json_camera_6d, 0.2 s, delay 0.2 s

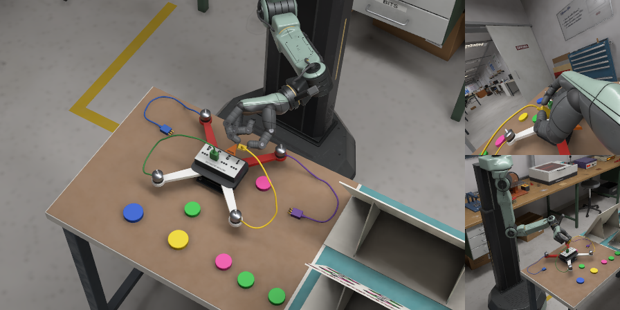R 22 -20 1884, -33 93 -15, -94 -34 -4, 7, tips 22 37 129, 24 72 131, 8 54 76, -14 52 68. Camera 1650, 0 -58 -81
{"arm": {"position": [0.022, -0.020, 1.884], "rotation": [0.094, -0.129, -0.987, -0.938, -0.343, -0.044], "gripper": 0.007, "thumb": [0.022, 0.037, 0.129], "index": [0.024, 0.072, 0.131], "middle": [0.008, 0.054, 0.076], "ring": [-0.014, 0.052, 0.068]}}

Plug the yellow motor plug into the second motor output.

{"arm": {"position": [-0.016, -0.006, 1.892], "rotation": [-0.031, -0.396, -0.918, -0.873, -0.437, 0.218], "gripper": 0.000, "thumb": [0.023, 0.047, 0.124], "index": [0.025, 0.062, 0.127], "middle": [0.008, 0.054, 0.077], "ring": [-0.014, 0.051, 0.068]}}
